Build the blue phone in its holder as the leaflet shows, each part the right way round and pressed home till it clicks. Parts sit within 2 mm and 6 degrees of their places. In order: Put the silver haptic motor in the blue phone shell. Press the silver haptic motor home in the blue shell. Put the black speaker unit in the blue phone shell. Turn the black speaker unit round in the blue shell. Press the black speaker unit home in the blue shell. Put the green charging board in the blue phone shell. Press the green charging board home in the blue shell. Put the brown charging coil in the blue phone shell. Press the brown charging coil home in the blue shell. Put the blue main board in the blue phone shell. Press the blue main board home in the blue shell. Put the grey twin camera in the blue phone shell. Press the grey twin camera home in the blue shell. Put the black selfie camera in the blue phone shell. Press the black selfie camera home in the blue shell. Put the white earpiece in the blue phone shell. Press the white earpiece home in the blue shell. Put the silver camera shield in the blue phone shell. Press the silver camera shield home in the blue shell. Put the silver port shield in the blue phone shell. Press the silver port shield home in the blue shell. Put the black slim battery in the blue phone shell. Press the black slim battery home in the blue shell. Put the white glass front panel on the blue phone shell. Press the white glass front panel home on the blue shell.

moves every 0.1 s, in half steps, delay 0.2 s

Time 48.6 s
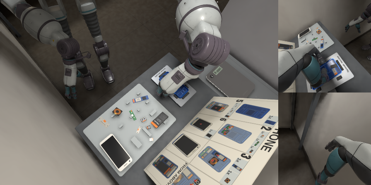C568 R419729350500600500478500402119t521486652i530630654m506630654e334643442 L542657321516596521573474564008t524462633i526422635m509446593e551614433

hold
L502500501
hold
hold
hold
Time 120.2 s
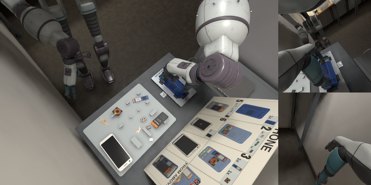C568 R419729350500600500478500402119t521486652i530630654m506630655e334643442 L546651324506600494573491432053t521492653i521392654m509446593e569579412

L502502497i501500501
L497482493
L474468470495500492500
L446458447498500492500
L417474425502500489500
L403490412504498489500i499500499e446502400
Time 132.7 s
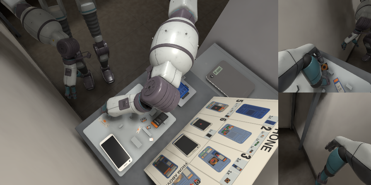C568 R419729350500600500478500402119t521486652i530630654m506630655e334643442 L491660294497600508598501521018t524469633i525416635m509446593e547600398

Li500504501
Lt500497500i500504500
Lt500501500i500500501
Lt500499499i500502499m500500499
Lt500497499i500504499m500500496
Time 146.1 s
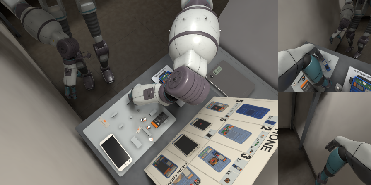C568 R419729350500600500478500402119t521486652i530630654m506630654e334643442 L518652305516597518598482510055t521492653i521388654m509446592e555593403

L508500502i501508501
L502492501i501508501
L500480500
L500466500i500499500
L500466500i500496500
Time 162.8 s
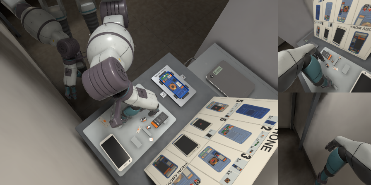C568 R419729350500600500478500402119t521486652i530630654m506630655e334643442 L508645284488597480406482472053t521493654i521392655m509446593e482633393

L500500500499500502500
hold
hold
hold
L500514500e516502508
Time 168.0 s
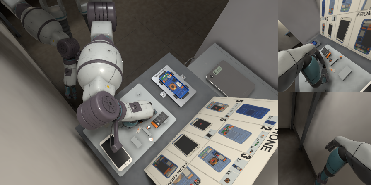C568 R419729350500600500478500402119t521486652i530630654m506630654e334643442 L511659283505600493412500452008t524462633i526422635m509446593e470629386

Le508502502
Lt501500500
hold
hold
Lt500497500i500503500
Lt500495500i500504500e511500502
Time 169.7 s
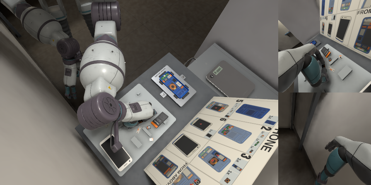C568 R419729350500600500478500402119t521486652i530630654m506630654e334643442 L511660283505600492412501452005t524460633i526423635m509446586e474629386

L500492500t501495498m500500496
L500478500e488498497
L503466502500506500500e488500500
L511466509500524500500i501506498m500499498e526512523
L523474516500544500500e577524551
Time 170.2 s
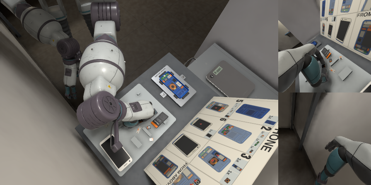C568 R419729350500600500478500402119t521486652i530630654m506630654e334643442 L511656283504600492412500453005t524460633i527424635m509445581e472629386

L535484523500558500500e609530572
L538494525499564502500e606528580
L537502527499566502500e593526586
L534502525499568502500e585520588
L534502525499568502500e583514587
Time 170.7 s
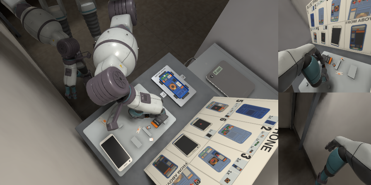C568 R419729350500600500478500402119t521486652i530630654m506630654e334643442 L518652288501600491400501498006t524461633i527424636m509444579e494635402

L536502526499568502500e577508586
L538500525499568502500e567506582
L538500525498568503500
L537502524498568503500
L537500524498568503500
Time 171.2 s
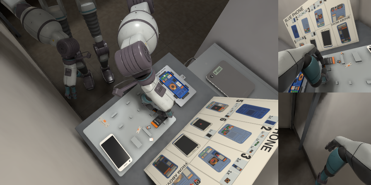C568 R419729350500600500478500402119t521486652i530630654m506630654e334643442 L527652294497600493416501554006t524461633i527424636m509444579e513637421

L538500525499568502500
L538502525499568502500
L538500525498568503500
L537498524500568504500
L537498524500568504500
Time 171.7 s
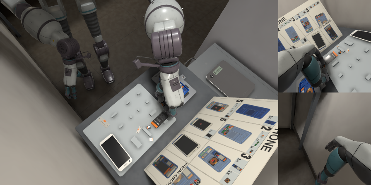C568 R419729350500600500478500402119t521486652i530630654m506630655e334643442 L535652300494600497460501592006t524461633i527424636m509444579e534629437

L538500523500568504500
L539502524500568504500
L538500523500568504500
L537500524500568504500
L536498522500566504500
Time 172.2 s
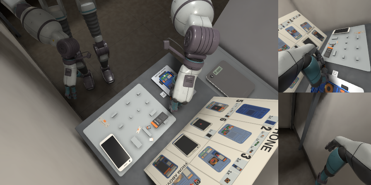C568 R419729350500600500478500402119t521486652i530630654m506630654e334643442 L544652306493600502517500598006t524461633i527424636m509444579e551616442

L534500521500562504500
L529500517501556503500
L521502515501542503500
L515500509502530501500
L508502507502516501500
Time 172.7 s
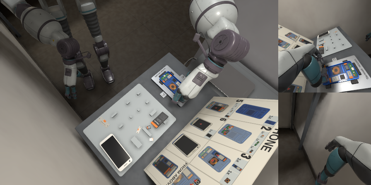C568 R419729350500600500478500402119t521486652i530630654m506630654e334643442 L551652311493600504562501578006t524461633i527424636m509444579e557608436

L503498502
hold
hold
hold
hold
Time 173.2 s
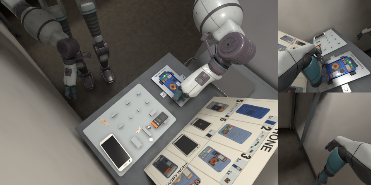C568 R419729350500600500478500402119t521486652i530630654m506630654e334643442 L553652312493600506567501574006t524461633i527424636m509444579e558607435

hold
L501508498
L501514498499500502500
L501518498
L502514501497500501500
L502510501
L502508501
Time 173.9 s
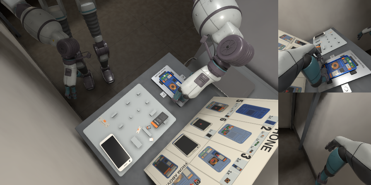C568 R419729350500600500478500402119t521486652i530630654m506630654e334643442 L553655311492600505567502574006t524461633i527424636m509444579e557608435

hold
L500502500
hold
hold
L500498500t500497499i500503498
L500496500t500501500i500501500
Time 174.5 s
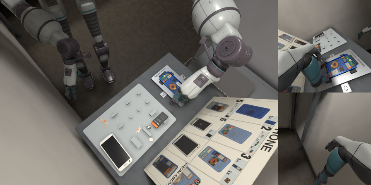C568 R419729350500600500478500402119t521486652i530630654m506630654e334643442 L553656311492600504568502574006t524461633i527424636m509444579e557608435

L500492500i500499500
L500486500t500501500
L500478500t500502500i500497500m500500501
L502472501t500505500i499494500m500501506
L506468506502500497500t500508502i499492500m500502509
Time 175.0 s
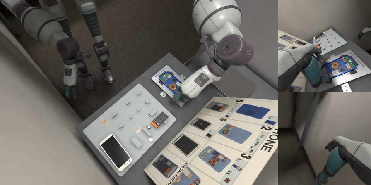C568 R419729350500600500478500402119t521486652i530630654m506630654e334643442 L553653311492600504567502574008t524462633i526423636m509444579e557608435

L512468512502500492500t500510502i499490500m500501509
L520474521504502486500t500511501i499490500m500500507
L526486527506502482500t497511506i498490505
L529492529506500482500t496511512i497490511
L526496527505500487500t498510515i497490515m500500501
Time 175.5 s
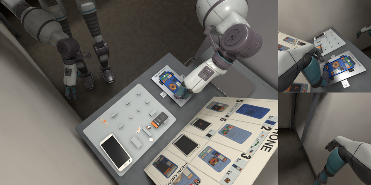C568 R419729350500600500478500402119t521486652i530630654m506630654e334643442 L557647315501600507568494573029t524477636i525408637m509446592e561603438

L522496522503500490500t500510512i498492513
L516498516t502508506i500496506
L511500509i500495502
L505500503t500502501
Lt499501500
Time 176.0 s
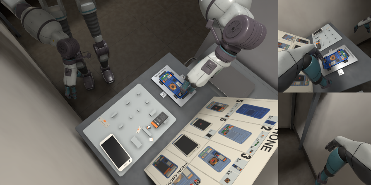C568 R419729350500600500478500402119t521486652i530630654m506630654e334643442 L562646320508599509567488573050t523491653i522395654m509446592e564601442

hold
L500500500
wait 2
L500508500
L500516500
L500518500
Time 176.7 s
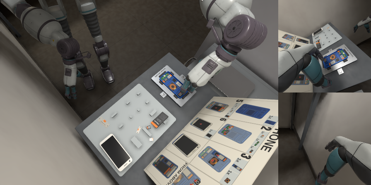C568 R419729350500600500478500402119t521486652i530630654m506630655e334643442 L562646320508599509567488573053t521492653i521392654m509446592e564601442

L501512498
L501510498
L500514500
L501518503
L501524503i500499501
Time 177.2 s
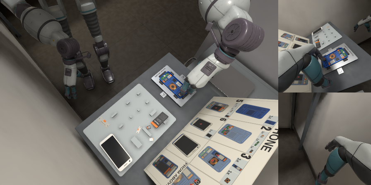C568 R419729350500600500478500402119t521486652i530630654m506630655e334643442 L562649320508599508567489573052t521492653i521393654m509446592e563602442

L502528504
L502530504
Li501497500
L503530502
hold
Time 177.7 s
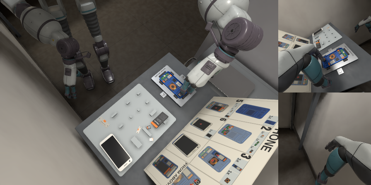C568 R419729351501600500478500402119t521486652i530630654m506630654e334643442 L562649320506600505567492573052t521492653i521394654m509446592e563602443

Li501497501
Li501496501
L501532503
L502536504
L502538504i501495500
L503540502
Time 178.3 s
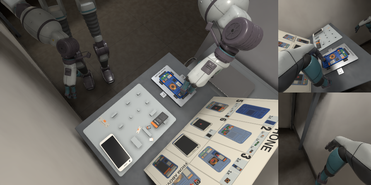C568 R419729350501600500478500402119t521486652i530630654m506630654e334643442 L562649320506600504567493574052t521492653i521394655m509446592e563603443

L502540501
Li501495501
hold
Li501494501
hold
Li501493500
L502530501
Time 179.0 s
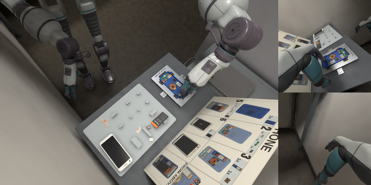C568 R419729351501600500478500402119t521486652i530630654m506630654e334643442 L562649320505600503567494574052t521492653i521393655m509446592e563603444

L502520501
L502506501i501493500
L500492500
L498484499i501494499
L498478499i500499499
L499486502i499504500
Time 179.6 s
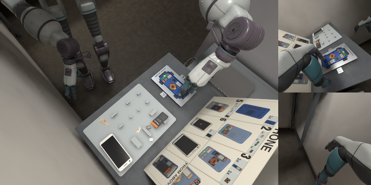C568 R419729350500600500478500402119t521486652i530630654m506630655e334643442 L563648320507599507567490573055t521492653i522387655m509446592e564602442

Li499505500
hold
Li500502500
hold
hold
